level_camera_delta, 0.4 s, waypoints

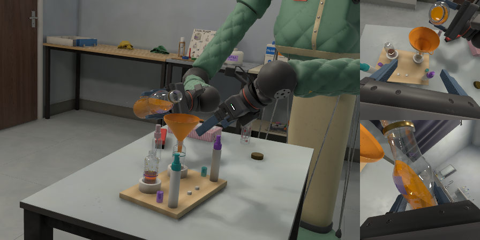R -70 265 1175, -86 5 -51, -26 -91 33, 58. L 111 269 1010, -58 70 43, 59 0 80, 110. Base. Camera 449, 2 25 97, 100 -9 0

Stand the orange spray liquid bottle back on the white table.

R498504502511500508496 L500500500 B500500500
